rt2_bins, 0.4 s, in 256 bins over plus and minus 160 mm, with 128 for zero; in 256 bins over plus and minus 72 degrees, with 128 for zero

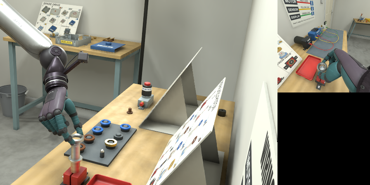R 355 -329 143, 26 -49 -83, -87 -49 2, 21, tips 15 21 124, 16 69 125, 6 45 63, -11 42 56, -22 42 51. Base. Camera -58 -939 536, 68 65 -34, 71 -70 8

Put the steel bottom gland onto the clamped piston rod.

0 127 128 113 128 128 128 239 129 128 129 128 128 128 128 128 128 128 128 128 128 128 128 128 128 128
